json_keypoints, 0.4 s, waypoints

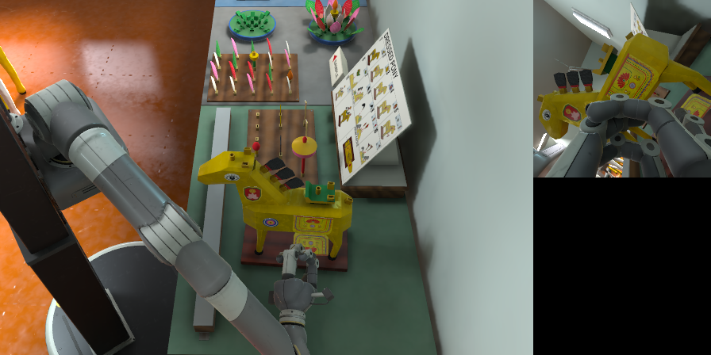R 415 -430 169, 63 76 17, 43 -16 -89, 51, tips 0 23 155, 30 -25 119, 0 97 170, -30 -25 119. Base. Camera -23 -949 1266, 35 52 -78, 82 -57 -1
{"arm": {"points": [339.4, -520.3, 149.2, 400.0, -423.8, 200.9, 430.7, -435.4, 137.6], "thumb": [0.0, 22.9, 155.5], "index": [30.3, -25.4, 119.2], "middle": [0.0, 97.5, 169.8], "ring": [-30.3, -25.3, 118.9]}, "base": [0.0, 0.0, 0.000]}

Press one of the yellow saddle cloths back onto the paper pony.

{"arm": {"points": [343.3, -516.0, 149.6, 410.8, -426.3, 206.0, 427.5, -424.2, 133.7], "thumb": [0.0, 25.9, 150.9], "index": [30.3, -25.1, 119.4], "middle": [0.0, 103.7, 168.3], "ring": [-30.3, -25.1, 119.2]}, "base": [-0.1, 0.0, -0.001]}
